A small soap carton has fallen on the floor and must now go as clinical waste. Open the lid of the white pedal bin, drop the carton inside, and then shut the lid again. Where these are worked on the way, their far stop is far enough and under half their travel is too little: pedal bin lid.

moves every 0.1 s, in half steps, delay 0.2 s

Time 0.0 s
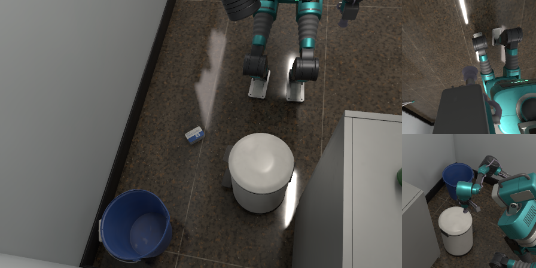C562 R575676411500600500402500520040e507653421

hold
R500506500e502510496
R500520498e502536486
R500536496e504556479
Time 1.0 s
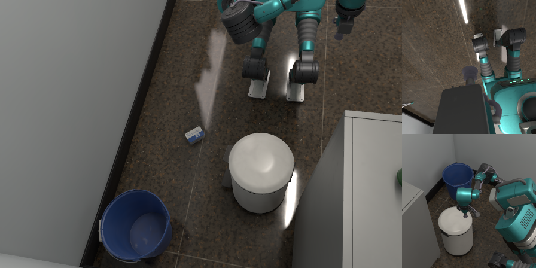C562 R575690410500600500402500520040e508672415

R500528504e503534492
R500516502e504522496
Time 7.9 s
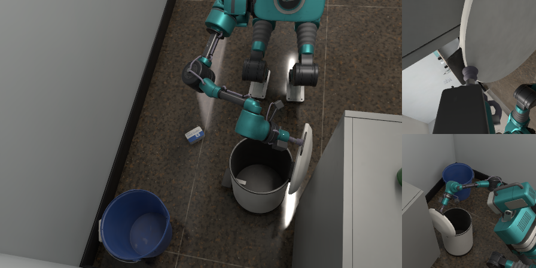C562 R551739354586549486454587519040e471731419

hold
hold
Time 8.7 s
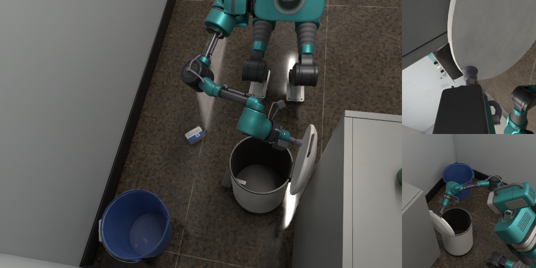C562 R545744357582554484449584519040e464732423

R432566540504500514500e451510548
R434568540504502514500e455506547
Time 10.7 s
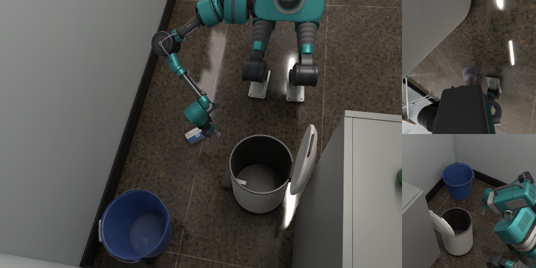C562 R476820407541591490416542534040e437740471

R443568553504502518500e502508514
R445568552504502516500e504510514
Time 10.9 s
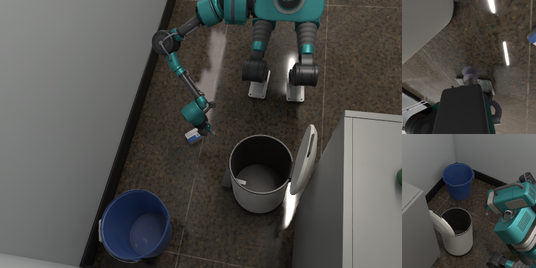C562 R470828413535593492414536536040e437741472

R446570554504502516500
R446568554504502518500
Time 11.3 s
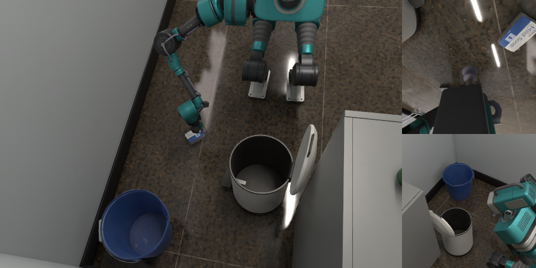C562 R458843425524597494411524538040e438745475

R449568552504502516500
R457558545504502514500
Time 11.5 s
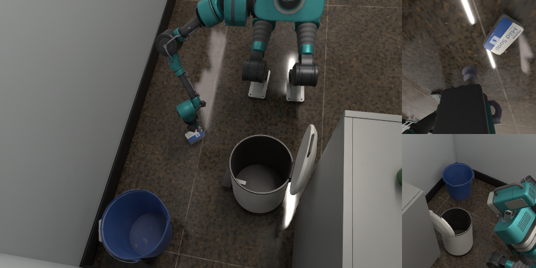C562 R452851431517598496410517540040e440748476

R468544536501502512500
R482524520501500508500
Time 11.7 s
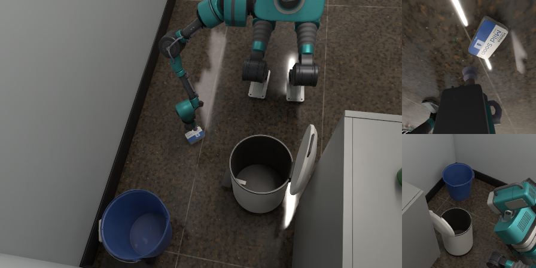C562 R446858436512599497409512540040e443752476

hold
hold
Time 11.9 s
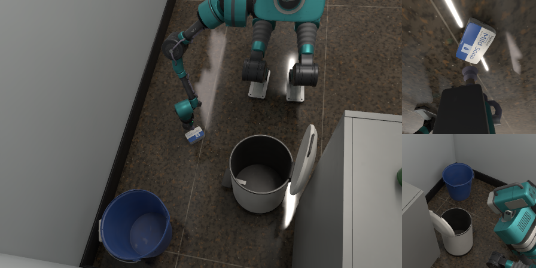C562 R443862440508600498409508541040e444754477

hold
R504536498501500506460
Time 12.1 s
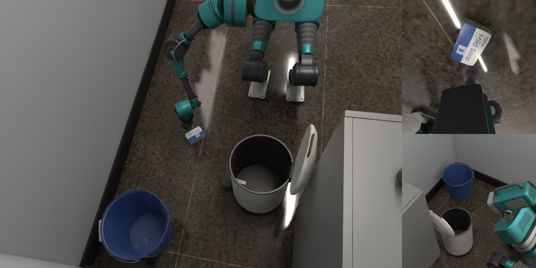C562 R443863440507600498409507541040e444754477

R508570497499502512500
R510574499498502514500
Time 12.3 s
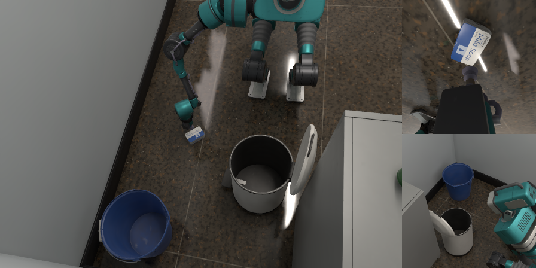C562 R443863440506600498409507541040e446756476

R504562502498500514500
R502546502499500510500
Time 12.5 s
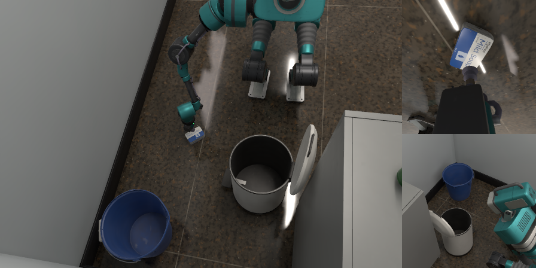C562 R444872440501600498409502541000e454764473

R500530500
R500514498
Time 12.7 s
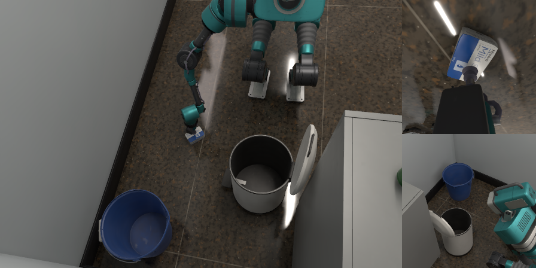C562 R444878440497600497409498541000e460769471

R500504500
R500490500
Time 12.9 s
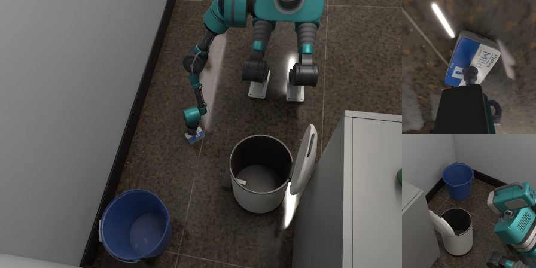C562 R444880440496600497409498541000e463770470

R500472498
R498442496502500496500e431448528
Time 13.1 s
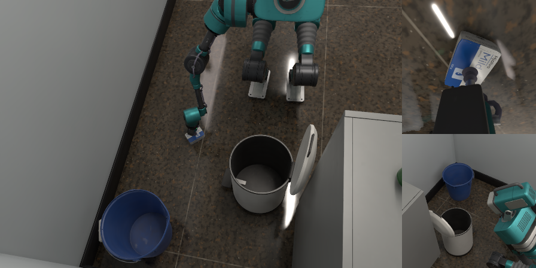C562 R444880440496600497409498541000e461769471

R497424494503500494500e422434525
R500444496
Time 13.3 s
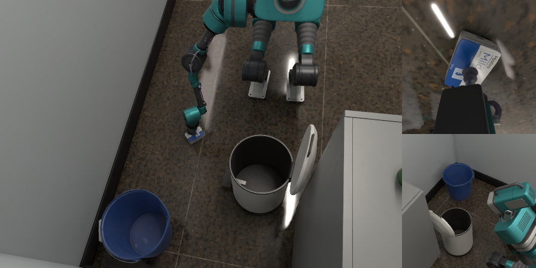C562 R444876439496600497409497541000e454764474

hold
hold
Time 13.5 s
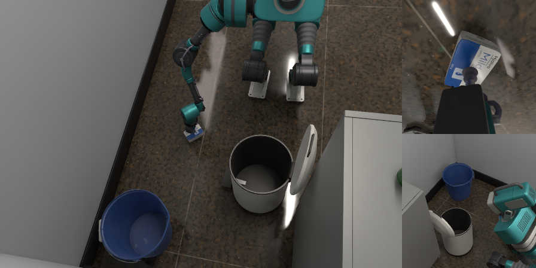C562 R444868439498600498409499541000e448759476

R500500500
R500496498
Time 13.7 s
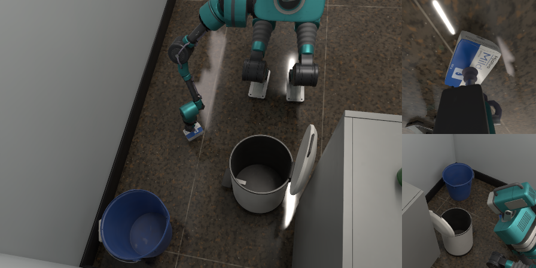C562 R444867439498600498409499541000e448759476

R506476481500500498500
R512454460500502496500
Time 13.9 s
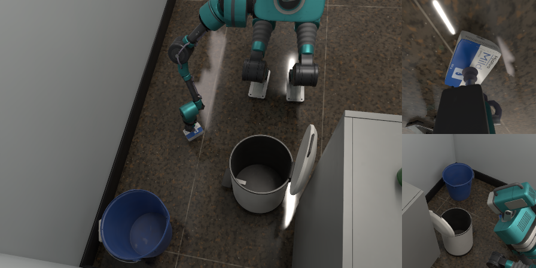C562 R444867439498600498409499541000e448758476

R516434448
R520424441500502498500
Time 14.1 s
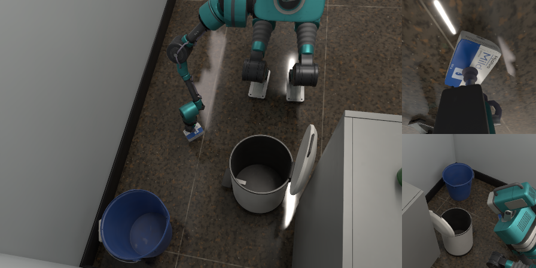C562 R445862434500600498409500542000e446756475

R523420439500502496500
R526420441500502496500
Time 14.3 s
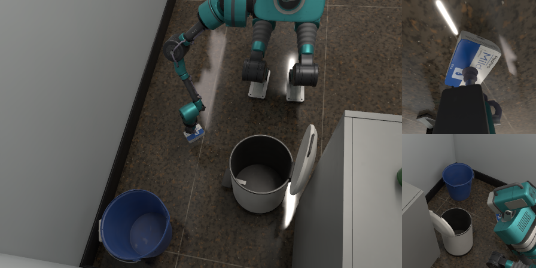C562 R447854428500600498410501543000e443752475

R526420443500502496500e482466482
R528418443
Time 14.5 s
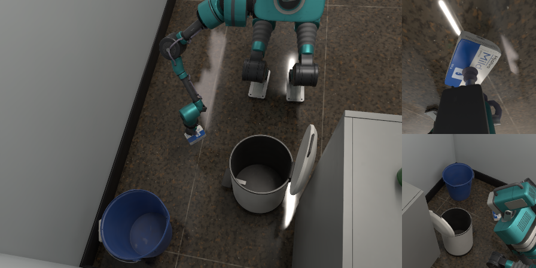C562 R450845422502600498410502543000e440748474

R530418444500500498500
R530418446498502498500
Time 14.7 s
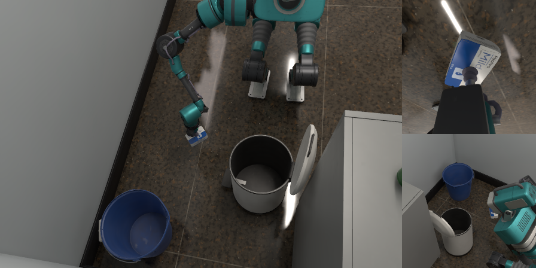C562 R454836415503600498410503544000e439744471

R530418448498502496500
R534418448
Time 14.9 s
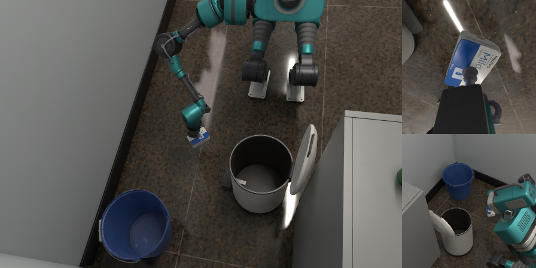C562 R457827409503600497410504544000e438742470

R539420449498500498500
R541420449498500496500e500482468
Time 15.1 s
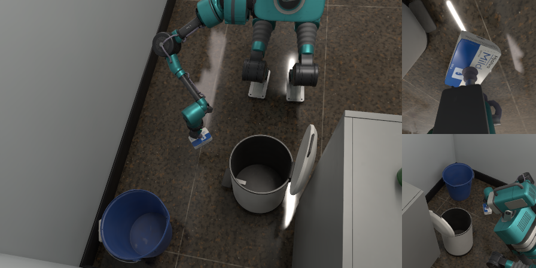C562 R461817404505600497411506544000e437740467

R541422449498502496500e502482466
R547424449498500498500e509492459
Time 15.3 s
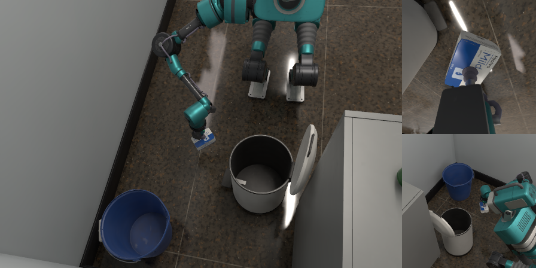C562 R465808398506600496411507544000e437738464

R553428448498500498500e513494454
R557432447498500496500
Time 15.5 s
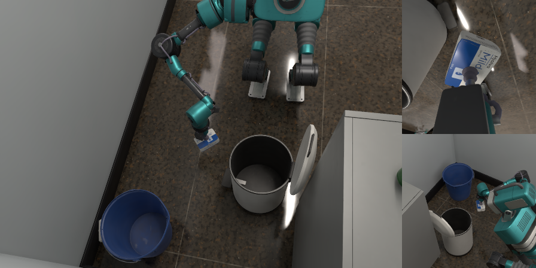C562 R470800392506600495411508544000e438737460

R562440447496500496500
R571450448496500496500
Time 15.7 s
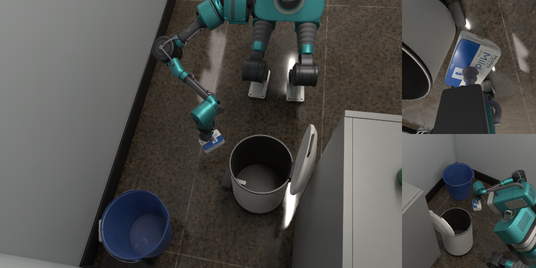C562 R476792387508600494411510544000e440737454

R579462447497500494500
R583476447497498494500
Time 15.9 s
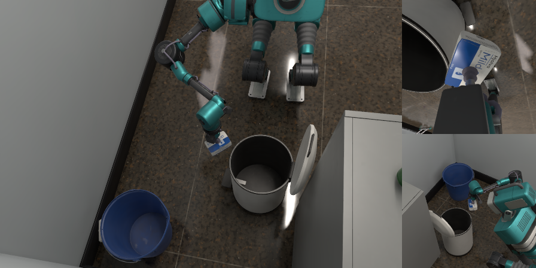C562 R484787381509599492411511544000e444737448

R585496450497498494500e553508438
R585516452499500494500
